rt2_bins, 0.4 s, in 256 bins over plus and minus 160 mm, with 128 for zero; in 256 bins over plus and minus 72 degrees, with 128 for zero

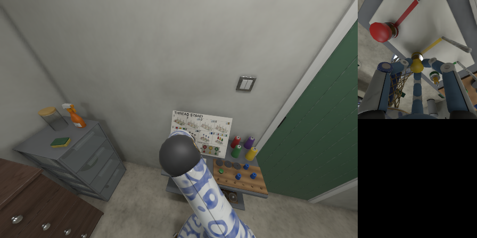R 401 246 58, -1 -1 -100, 42 -91 0, 21, tips 0 -20 147, 15 10 146, -15 9 147. Base. Camera 21 176 785, 73 23 -65, 30 -95 0

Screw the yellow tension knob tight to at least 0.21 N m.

0 128 128 128 127 127 48 244 128 128 128 128 128 128 128 128 128 128 128 128
